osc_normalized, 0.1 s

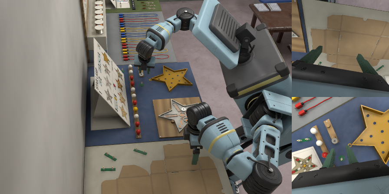R 554 -315 67, 0 -34 -94, -99 10 -3, 35. L 360 318 155, 0 0 -100, 0 100 0, 110. Base. Camera 569 1186 1222, -1 -74 -67, -100 0 1

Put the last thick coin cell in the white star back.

[0.021, -0.041, -0.034, -0.011, -0.002, 0.008, 0.36, 0.000, 0.000, 0.000, 0.000, 0.000, 0.000, -1.00, 0.000, 0.000, 0.000]
